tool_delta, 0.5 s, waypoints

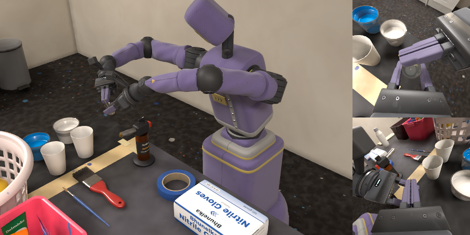R -263 647 1190, 5 30 -95, -98 21 1, 1. L -252 687 1196, -78 58 24, 29 0 96, 35. Camera 792, -2 52 85, 100 4 0

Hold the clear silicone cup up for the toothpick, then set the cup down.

R500501501500500500516 L500500500500500500498
